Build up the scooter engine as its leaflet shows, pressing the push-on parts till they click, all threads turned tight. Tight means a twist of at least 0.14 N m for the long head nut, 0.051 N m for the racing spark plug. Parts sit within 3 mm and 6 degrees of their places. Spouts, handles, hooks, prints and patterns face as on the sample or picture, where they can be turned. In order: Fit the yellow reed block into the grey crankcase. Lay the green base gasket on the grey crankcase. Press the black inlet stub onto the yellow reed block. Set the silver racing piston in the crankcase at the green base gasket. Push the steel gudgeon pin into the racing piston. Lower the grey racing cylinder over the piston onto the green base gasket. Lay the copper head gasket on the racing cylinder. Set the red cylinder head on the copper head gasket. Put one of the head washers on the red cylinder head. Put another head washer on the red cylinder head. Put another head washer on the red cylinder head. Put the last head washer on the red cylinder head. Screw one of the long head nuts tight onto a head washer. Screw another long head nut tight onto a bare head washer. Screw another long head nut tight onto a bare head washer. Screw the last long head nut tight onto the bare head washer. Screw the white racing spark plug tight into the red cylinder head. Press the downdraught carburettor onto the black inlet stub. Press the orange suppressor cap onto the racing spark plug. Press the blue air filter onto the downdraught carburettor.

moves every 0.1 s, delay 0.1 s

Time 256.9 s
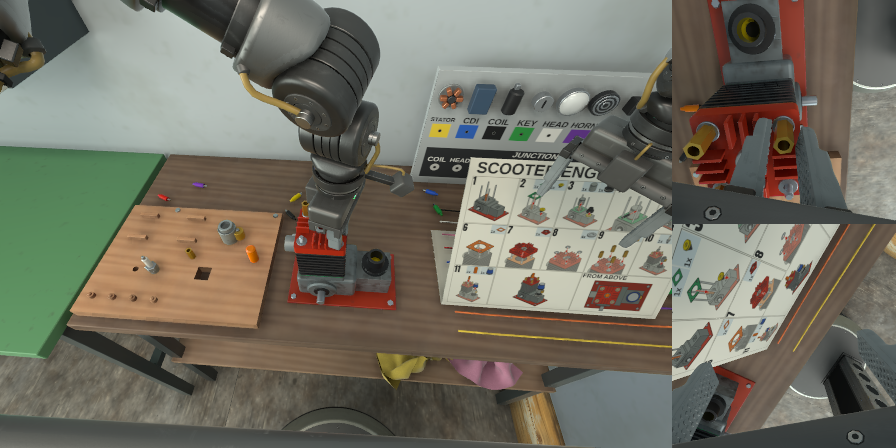C553 R586589324500600500563500422110e628501282 L498609327500600500485500401021e447502320

L500500500500440500500
L499500500500443500500
L499500500500462501500e499503502
L500500500500482501500
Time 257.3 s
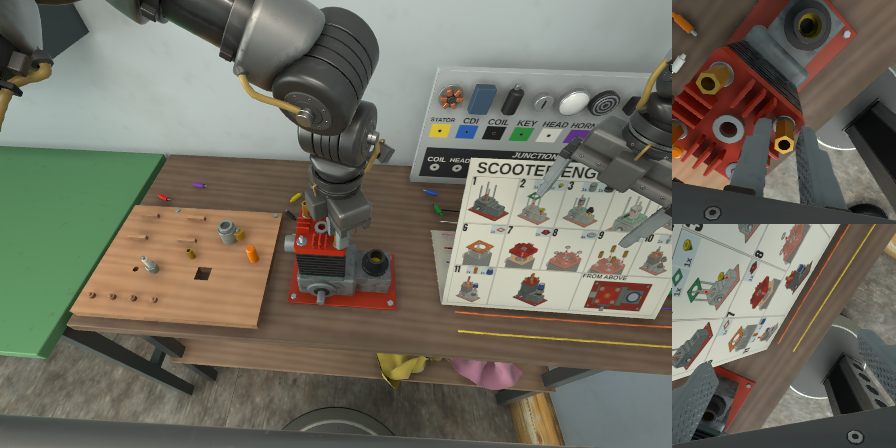C553 R586589324500600500563500422110e628501282 L498609327500600500555499416021e445506322

hold
hold
hold
L499500500500500500479
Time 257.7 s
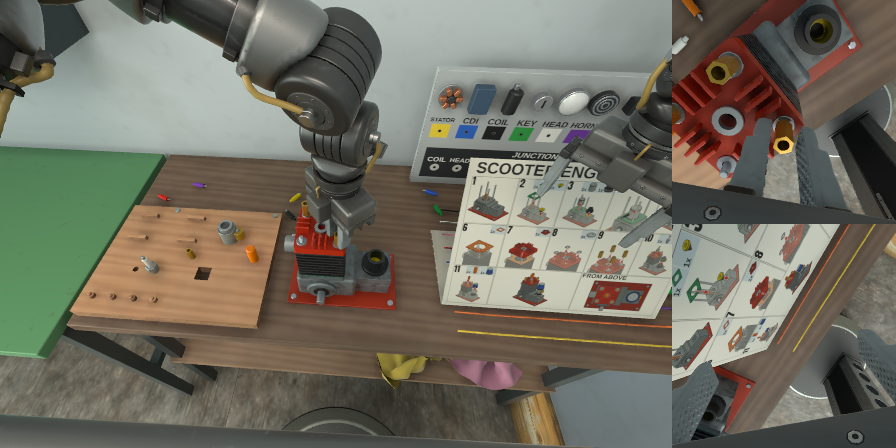C553 R586589324500600500563500422110e628501282 L498609327500600500558500419021e445506322

hold
L500500499
hold
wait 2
L500500500500523500500
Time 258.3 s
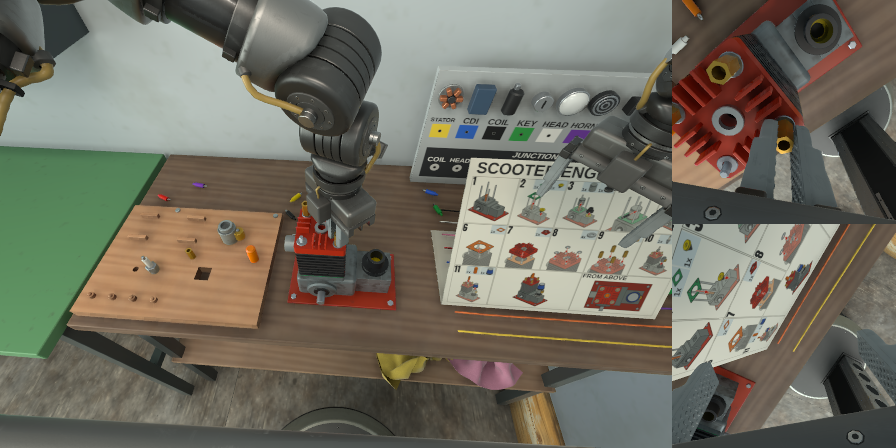C553 R586589324500600500563500422110e628501282 L498609327500600500558500419012e445506322

L500500500500546500500
L500500500500559500500
L500500500500559499500e505490493
L500500500500560499500
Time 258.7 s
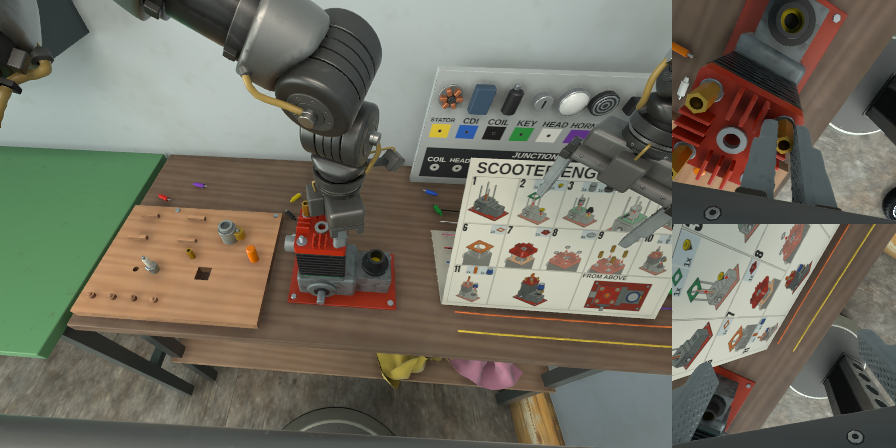C553 R586589324500600500563500422110e628501282 L498609327499600500501500400012e447503320

L500500500500557500500
L500500500500542500500
L500500500500523500500
L499500500500510500500
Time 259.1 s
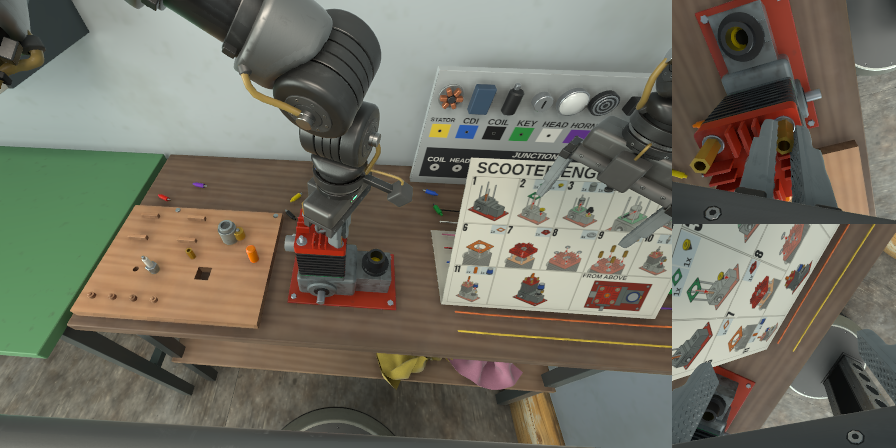C553 R586589324500600500563500422110e628501282 L498609327500600500440500420013e448500319

hold
hold
L500500500500501500510
L500500500500501500508
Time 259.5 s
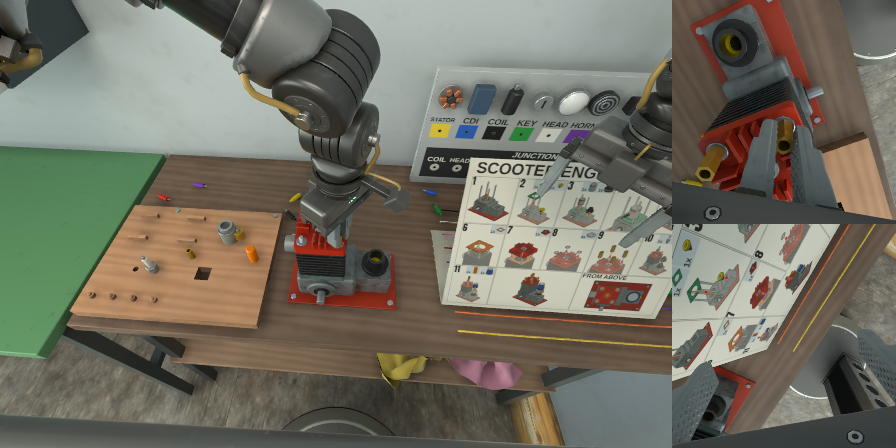C553 R586589324500600500563500422110e628501282 L498609327500600500436500423013e448500319

hold
hold
hold
hold
L499488500500499500500
